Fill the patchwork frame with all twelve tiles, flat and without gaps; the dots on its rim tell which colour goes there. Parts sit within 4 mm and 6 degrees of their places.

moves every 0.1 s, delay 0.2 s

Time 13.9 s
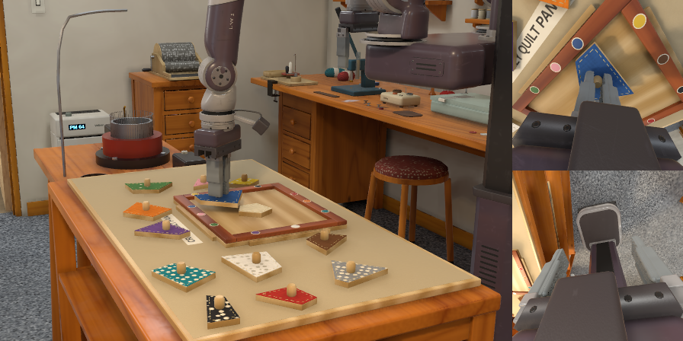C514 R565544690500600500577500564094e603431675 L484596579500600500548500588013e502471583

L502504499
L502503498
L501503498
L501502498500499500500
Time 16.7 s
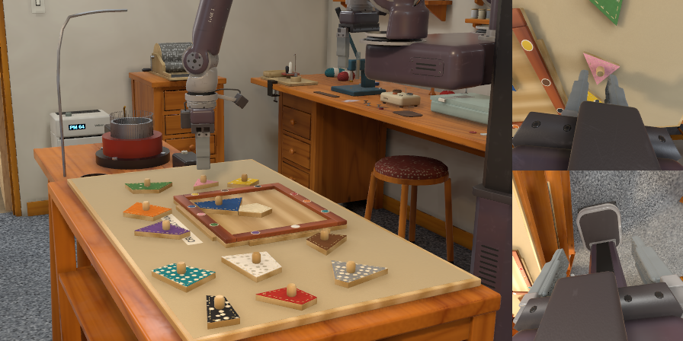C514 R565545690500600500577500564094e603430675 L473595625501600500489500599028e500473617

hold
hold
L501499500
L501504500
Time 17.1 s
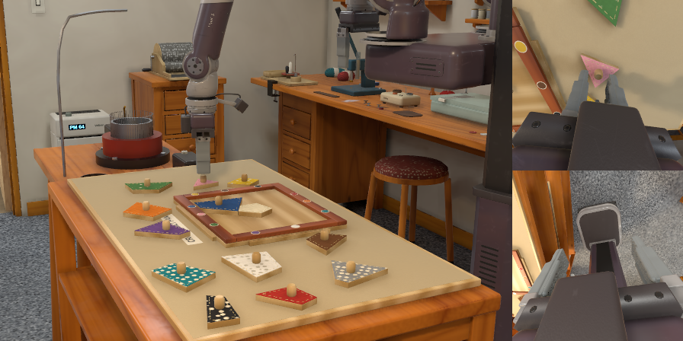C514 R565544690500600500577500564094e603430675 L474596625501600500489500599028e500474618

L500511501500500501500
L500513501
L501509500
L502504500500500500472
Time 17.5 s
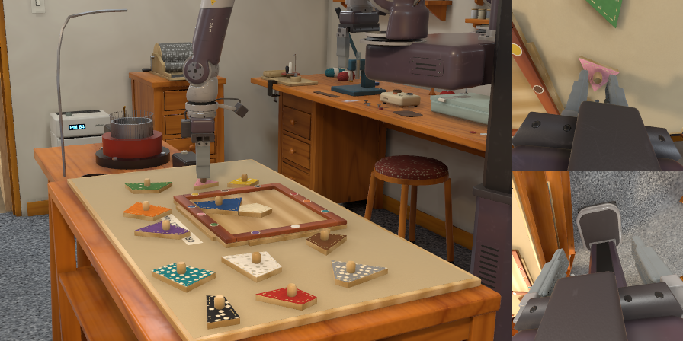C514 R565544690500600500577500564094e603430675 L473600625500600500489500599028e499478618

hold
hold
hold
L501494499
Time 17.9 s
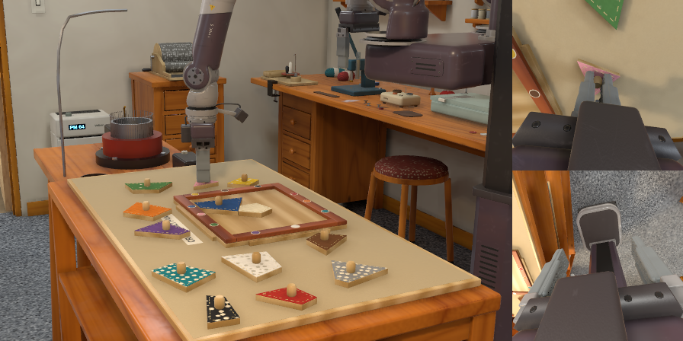C514 R565544690500600500577500564094e603430675 L473601625500600500489500599013e499479618

L501485499
L502477494500502500500
L504473486500506500500
L506476476500514500500
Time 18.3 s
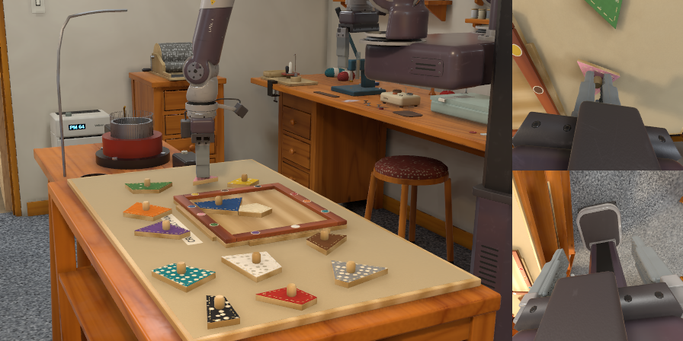C514 R565545690500600500577500564094e603430675 L473596624500600500490500599013e500474617

L508484467500525500500
L508491463499532500500
L508496461499535500500
L508499461499536500500
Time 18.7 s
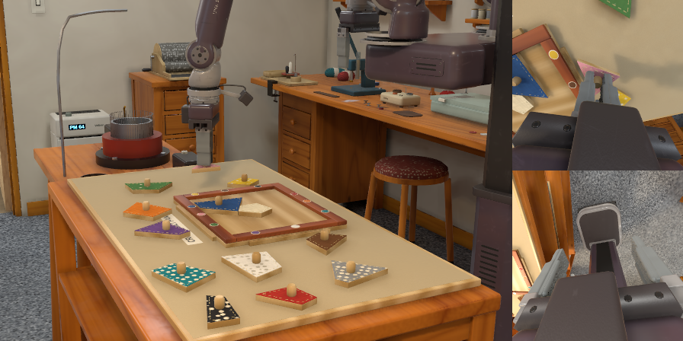C514 R565544690500600500577500564094e603431675 L476588611499600501523500597013e502466607

L508499461499536500500
L509499460499536500500
L508499460499536500500
L508499460499535500500
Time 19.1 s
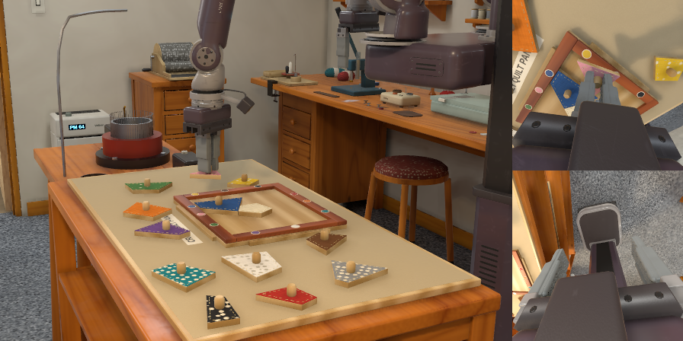C514 R565545690500600500577500564094e603431675 L479588594500600501571500571013e503465595

L508499460499535500500
L508501461499535500500
L508502462499535500500
L507506467500530500500
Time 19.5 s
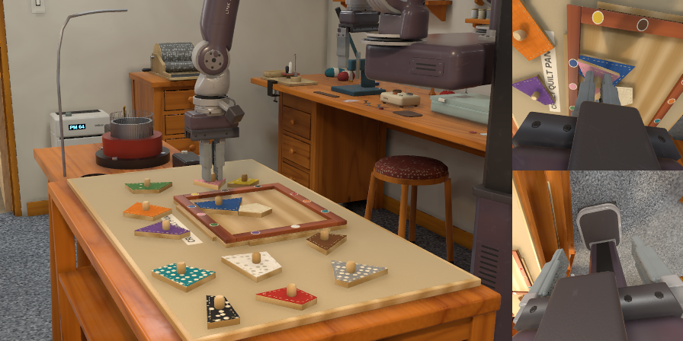C514 R565544690500600500577500564094e603431676 L482588577500600500597500525013e505465582

L505511476500521500500
L503513486499511500500
L502512494499504500500
L501508499
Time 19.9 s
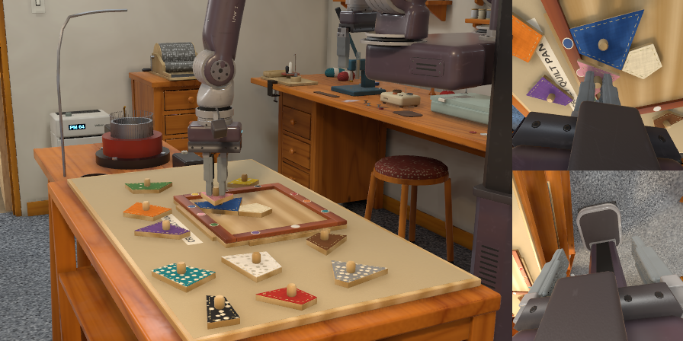C514 R565544690500600500577500564094e603431676 L484593566500600500600500493013e505469574

L501502500
L501499500
hold
hold
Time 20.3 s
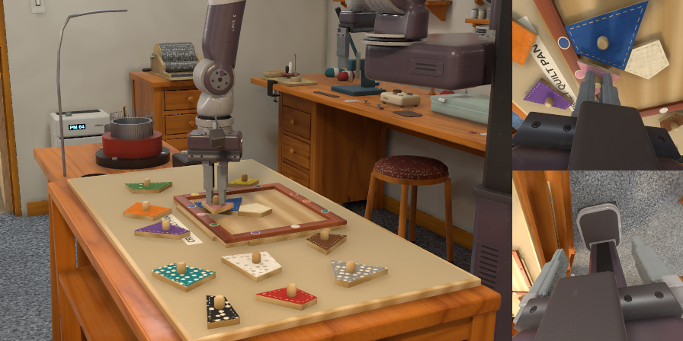C514 R565544690500600500577500564094e603431676 L484595566500600500600500492013e505471573

L501500500
L501501501
L502503501
L502504500
L501504500
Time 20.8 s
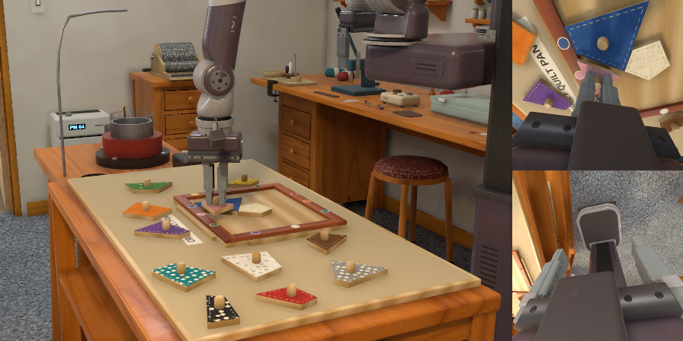C514 R565544690500600500577500564094e603431676 L484596566500600500600500492013e505472573

L500504501
L500503502
L500503501
L500502501
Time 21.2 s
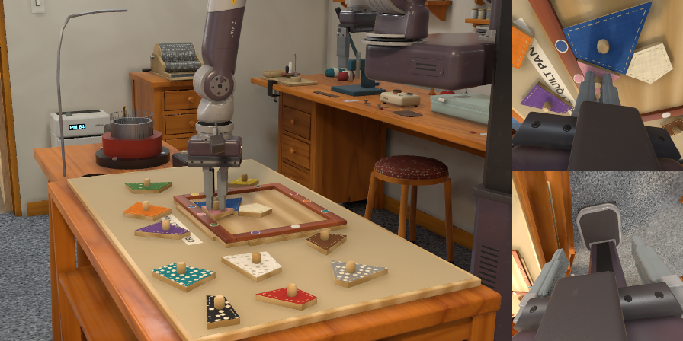C514 R565544690500600500577500564094e603431675 L484598566500600500600500492013e504474573

hold
hold
hold
L501499500500499500515
hold
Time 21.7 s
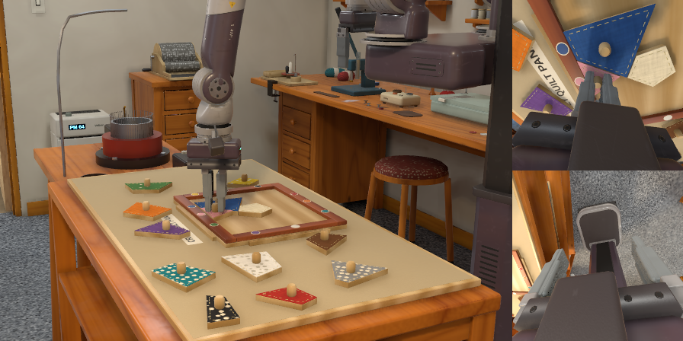C514 R565544690500600500577500564094e603431676 L484599566500600500600500492013e504475574

hold
hold
L502494500
L502485500
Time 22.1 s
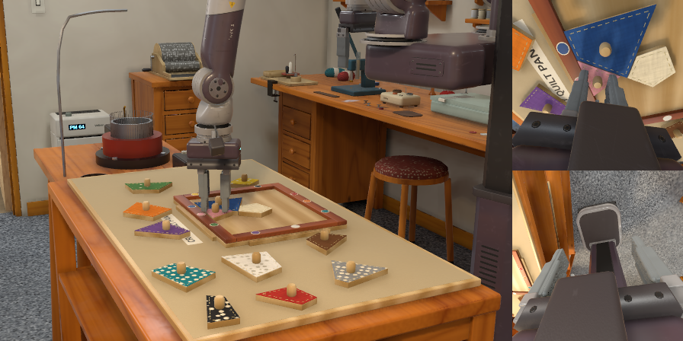C514 R565544690500600500577500564094e603431676 L483599566500600500600500493028e504475574

L494478502
L479474506
L464478510500501500500
L454488512
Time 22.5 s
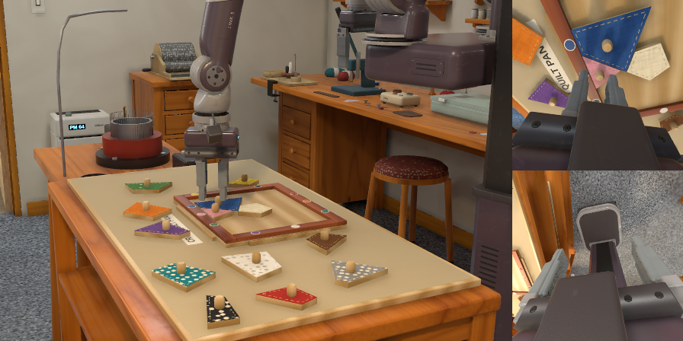C514 R565544690500600500577500564094e603431676 L479591568500600500600500493028e504469576

L450498513
L453503513
L461507511
L472512508
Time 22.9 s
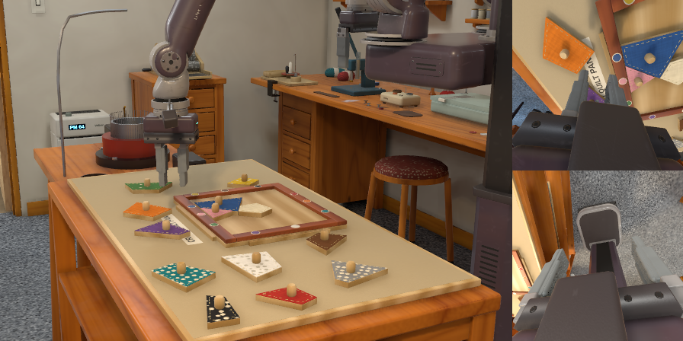C514 R565544690500600500577500564094e603431675 L456589574501600500600499492028e498475582

L484514505
L494513502
L499509500
hold
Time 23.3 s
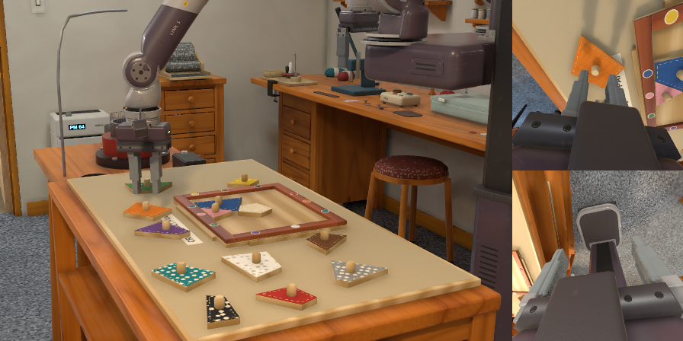C514 R565544690500600500577500564094e603430675 L450595576501600500600499492028e495485584

hold
L501499500500500501500
hold
hold
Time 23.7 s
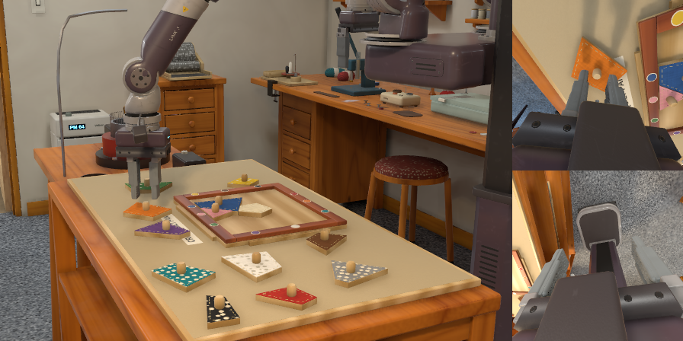C514 R565544690500600500577500564094e603431676 L449596576500600500600500492028e495486584

L502507500
L501514500
L501511500
L501506500500500500472
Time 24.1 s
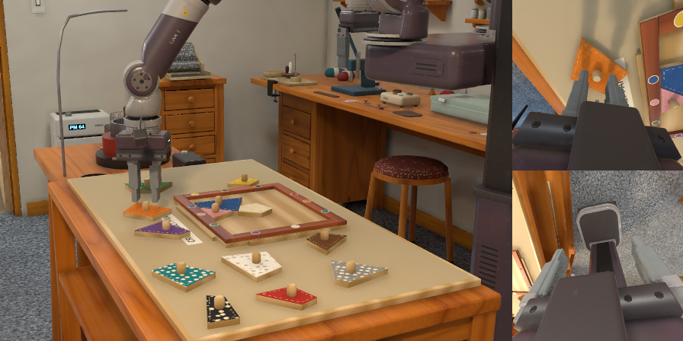C514 R565544690500600500577500564094e603431676 L449599576500600500600500492028e494489584

hold
hold
hold
L502497500
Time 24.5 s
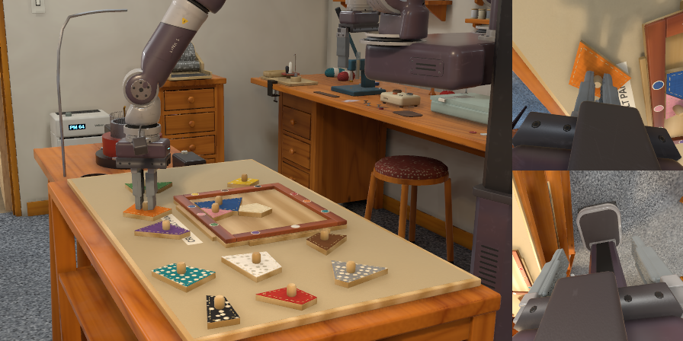C514 R565544690500600500577500564094e603431676 L449601576500600500600500492013e494491584

L502490500
L504481500
L514473501500497500500
L527470502500493500500
L542478503500485500500
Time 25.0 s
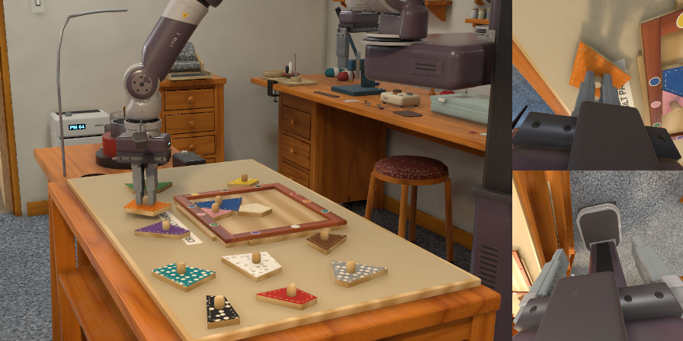C514 R565545690500600500577500564094e603431676 L450596576500600500600500493013e496482584

L553489503501478499500
L558496503501475499500
Re501500500 L559498504500474499500e511479496
L559499504500474499500
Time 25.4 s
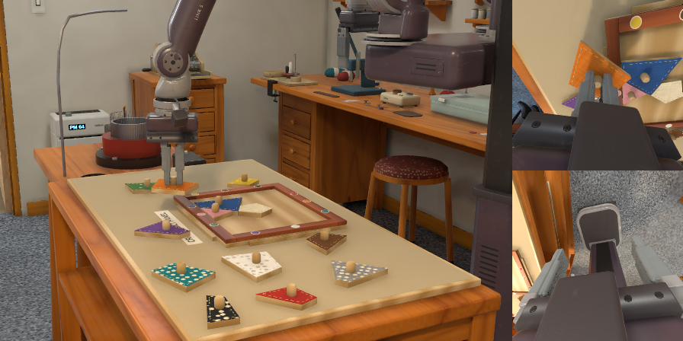C514 R565544690500600500577500564094e603431676 L472588577499600500597501523013e502468583

L558500504500474499500
L557500504500475499500
Re501500500 L554499504500477499500e507495492
L548500503500479500500e505499491
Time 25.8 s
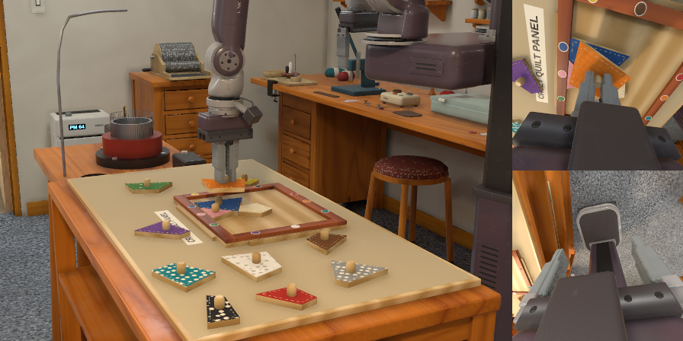C514 R565544690500600500577500564094e603431675 L494588579499600500584501554013e507462581

L540504503501482500500e504505491
L530509502501487499500e501512491
L520513501500492499500e496516493
L511513501
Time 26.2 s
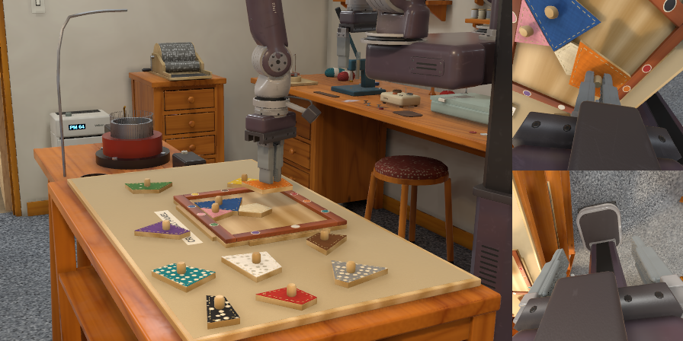C514 R565544690500600500577500564094e603431675 L513590580499600501565500576013e509464577

L504509501
L501504500
L502501500
hold
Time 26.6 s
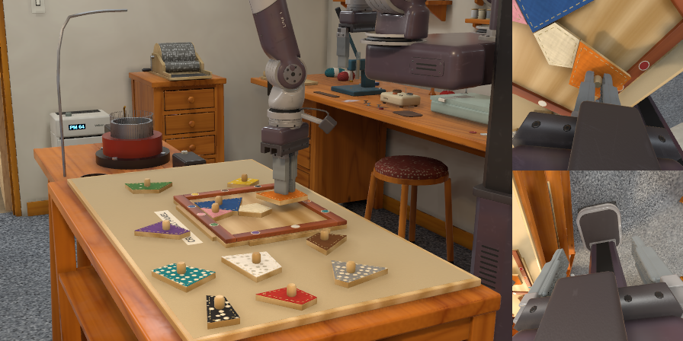C514 R565544690500600500577500564094e603431675 L516595580500600500561500579013e507469576

hold
hold
L500500501
L501502501
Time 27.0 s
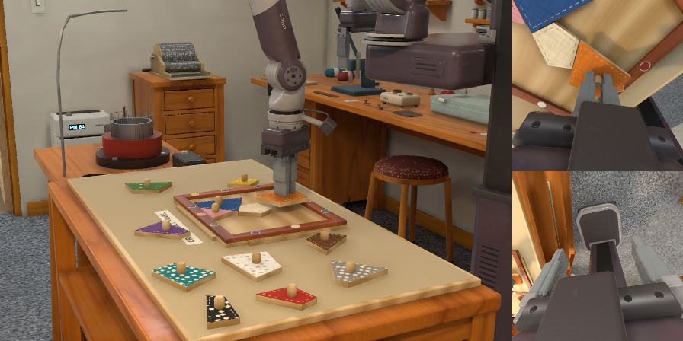C514 R565544690500600500577500564094e603431675 L517595580500600500561500579013e507469576

L501503500
L501504500
L501504499
L502504498500499501500
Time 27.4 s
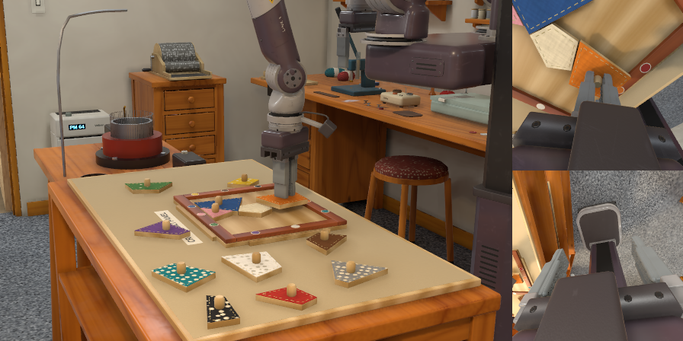C514 R565544690500600500577500564094e603431675 L517597580500600500561500579013e507471576

L503503498
L503503498
hold
hold
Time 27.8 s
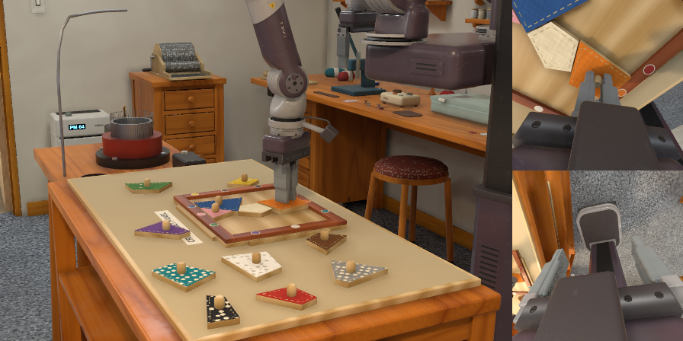C514 R565544690500600500577500564094e603431675 L517599580500600500560500580013e507473575

hold
L501499500500500500515
hold
hold
hold
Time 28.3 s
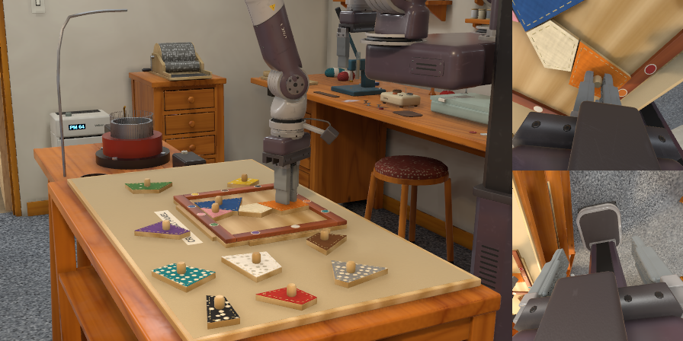C514 R565544690500600500577500564094e603431675 L517599579500600500560500580028e507473574

L501495500
L501487500
L499480506
L494475516
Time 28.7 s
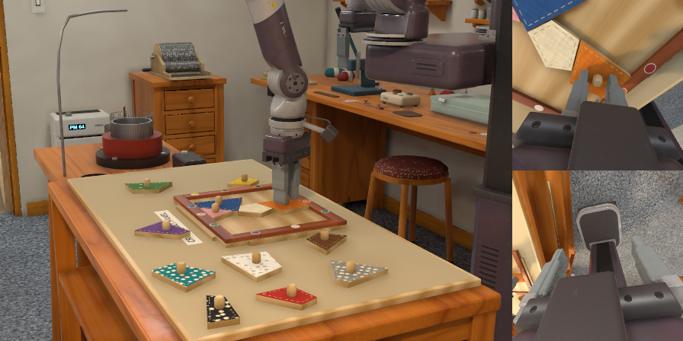C514 R565544690500600500577500564094e603431675 L517597579500600500560500580028e507470575

L489478528
L484487540
L481495547
L480499548
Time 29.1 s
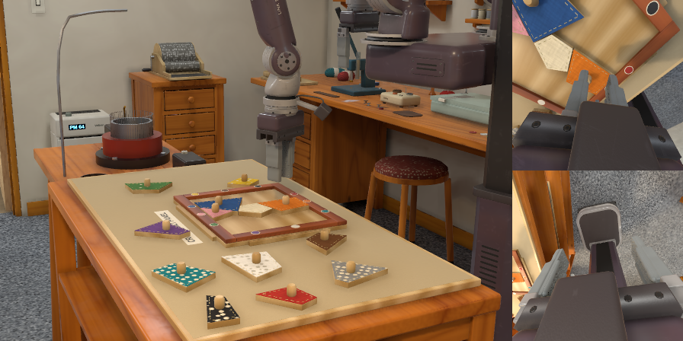C514 R565544690500600500577500564094e603431675 L512588591500600500560500580028e507461590

L480500548
L481500547
L481501545
L484504540
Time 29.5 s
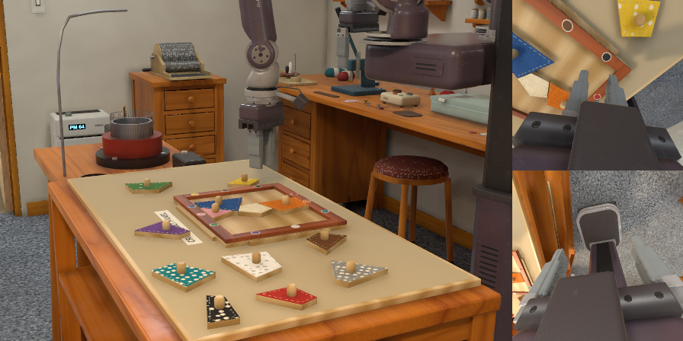C514 R565545690500600500577500564094e603431675 L503588612500600500560500580028e506461611

L487509532
Re501500500 L491514522e491515520
L495515513
L499513505
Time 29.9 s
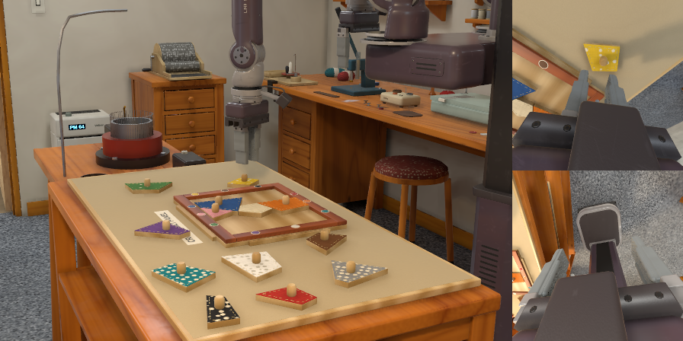C514 R565544690500600500577500564094e603431675 L497592626500600500560500580028e505465623

L501508501
hold
hold
hold
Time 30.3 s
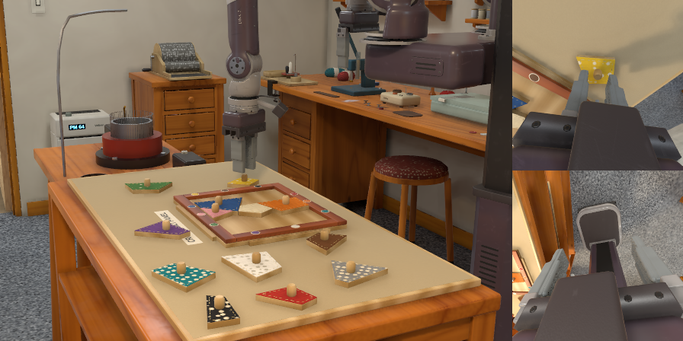C514 R565544690500600500577500564094e603431675 L496596628500600500560500580028e503469624

L501507500
L501514500500501499500
L501512500
L501506500500500500472
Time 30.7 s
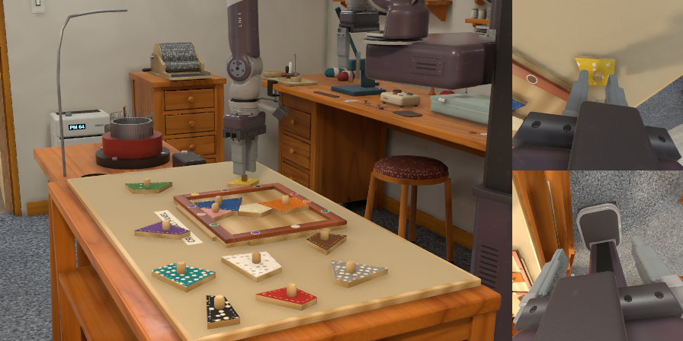C514 R565544690500600500577500564094e603431675 L496600628501600500561499579028e502472625

L501502500
hold
hold
L502498500
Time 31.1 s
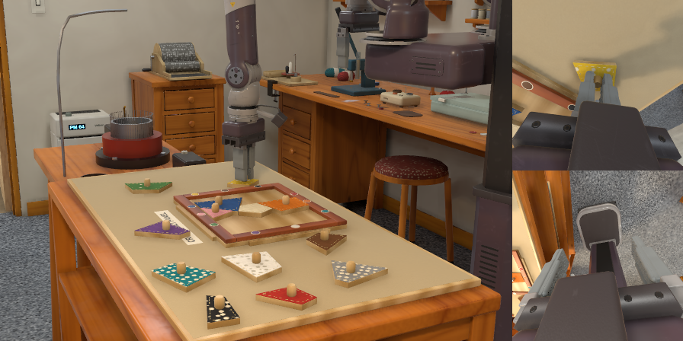C514 R565544690500600500577500564094e603431675 L496601628501600500561500579013e502474625

Re499500500 L501491499e508493497
L500482498e512485495
Re499500501 L499476493500497500500e511479490
L496474487500493500500
L493481485500483500500
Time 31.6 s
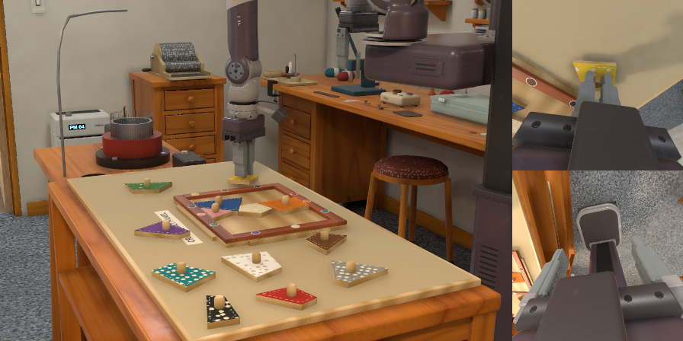C514 R565545690500600500577500564094e603431675 L496596627500600500560500580013e505468623

L492489485500472500500
L492494484500467500500
L493496483500466500500
L493497483500466500500
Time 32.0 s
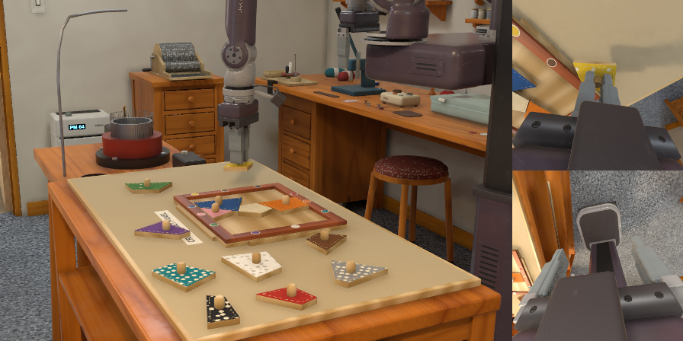C514 R565544690500600500577500564094e603431675 L492589621500600500532500595013e505463616

L493498483500466500500
L492499483500466500500
L493499483499466500500
L493499483499466500500
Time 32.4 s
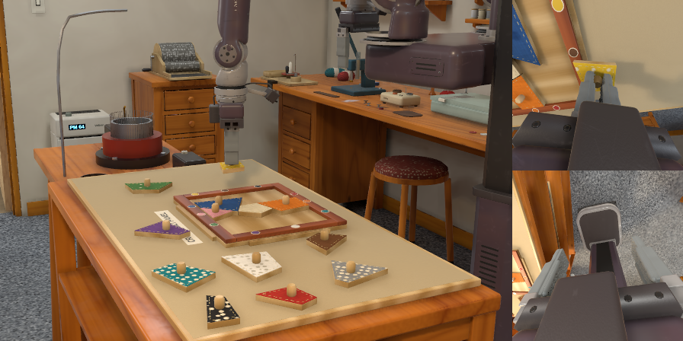C514 R565544690500600500577500564094e603431675 L488588612500600501474499597013e503463609

L492499483500466501500
L492499483500466501500
L493498483500466500500
L493498483500466500500
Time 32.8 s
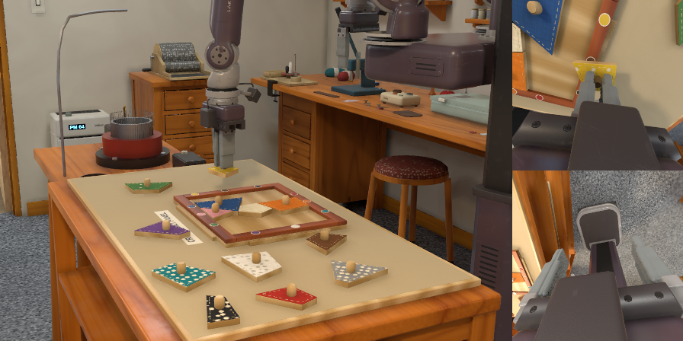C514 R565544690500600500577500564094e603431675 L485588606500600500434500575013e502464603

L492499483500466500500
L492500483499466500500
L492500484499466500500
L493502484500466501500
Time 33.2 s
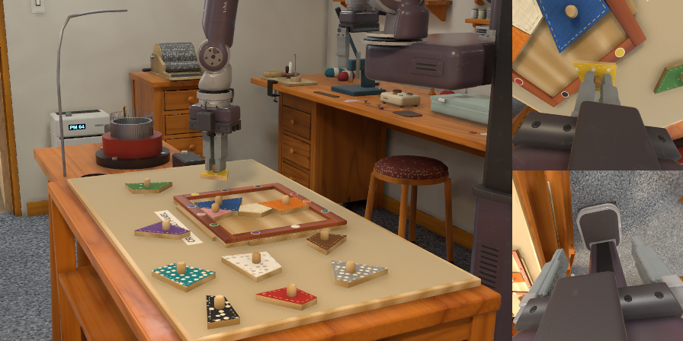C514 R565544690500600500577500564094e603431675 L481588598501600501405500532013e501464597

L493505484500468501500
L495508487500476500500
L497510491500485500500
L499510495499493501500
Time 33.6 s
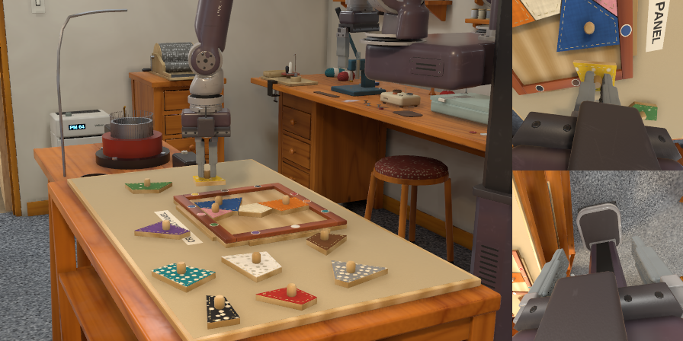C514 R565544690500600500577500564094e603431675 L477591591500600501401500484013e500468592

L500508498499498501500
L502504500
L502501500500500500500
L501499500
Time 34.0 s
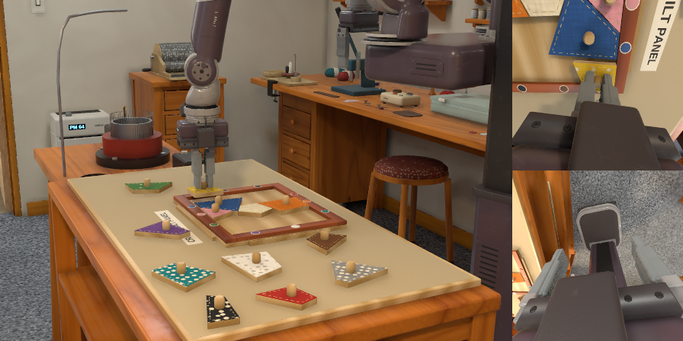C514 R565544690500600500577500564094e603431675 L476595589500600500403500474013e499471591

hold
hold
hold
hold
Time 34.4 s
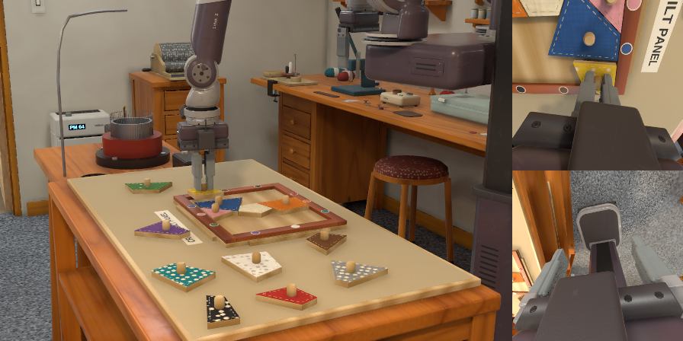C514 R565544690500600500577500564094e603431675 L476595589500600500403500474013e499472591

L501500501
L501502501
L501503500
L501504500
L501504500
L500504499500501500500
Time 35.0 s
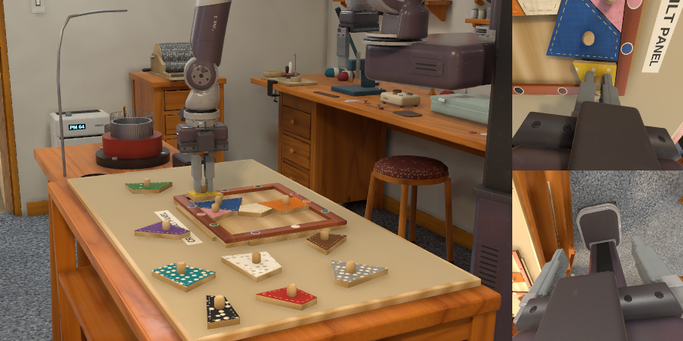C514 R565544690500600500577500564094e603431675 L476597590500600500403500474013e498473591

L500503499
L500502500
L501500500
hold
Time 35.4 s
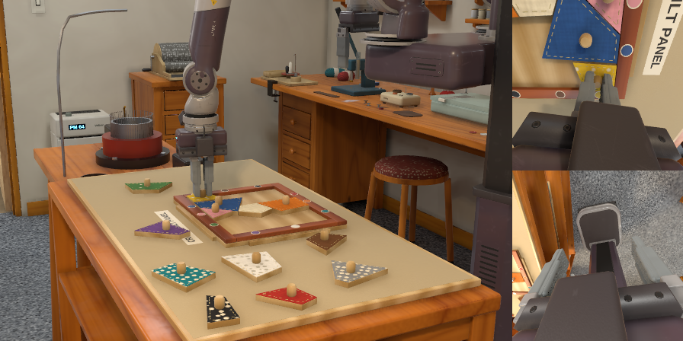C514 R565544690500600500577500564094e603431675 L476599589500600500403500475013e498475591

hold
L501499500500500500515
hold
hold
hold
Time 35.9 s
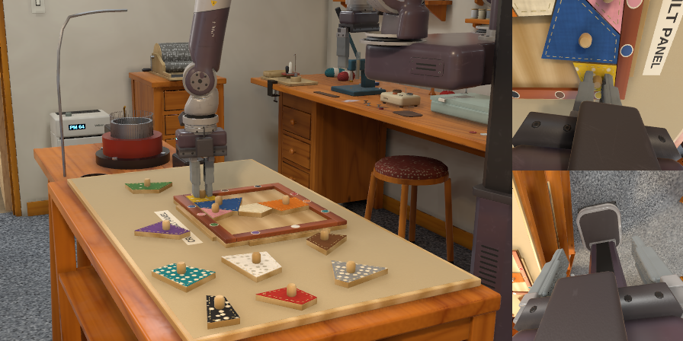C514 R565544690500600500577500564094e603431675 L475599589500600500403500475028e498475591

L502494500
L502487500
L496479504
L487474512
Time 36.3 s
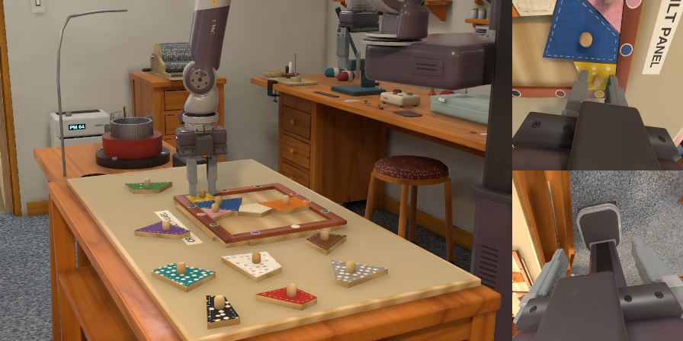C514 R565544690500600500577500564094e603431675 L476596589500600500403500475028e498473591

L477478521
L468488529
L462496534
L460499535
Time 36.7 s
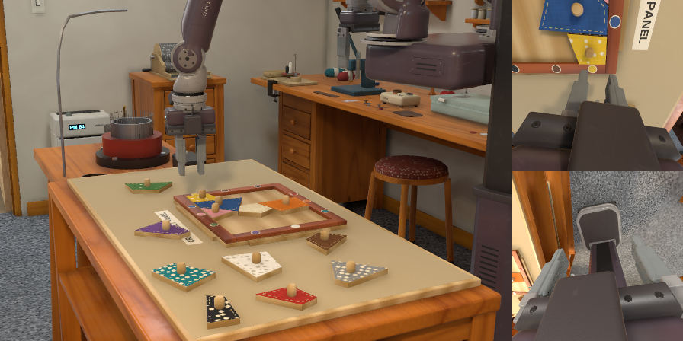C514 R565544690500600500577500564094e603431675 L466588598500600500403500475028e498469598

L463501532
L468503529
L475507524
L482513517
